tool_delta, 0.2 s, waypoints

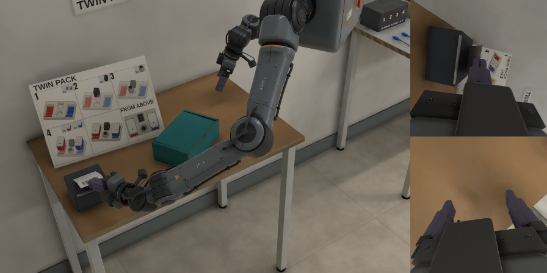R 9 1118 1785, -37 93 3, 11 1 99, 94. L -390 1081 1172, -80 19 56, -10 -98 18, 0. Base. Camera 1203, -3 62 79, 100 5 0

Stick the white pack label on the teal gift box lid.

R500500500 L499525494500500500499 B500500500
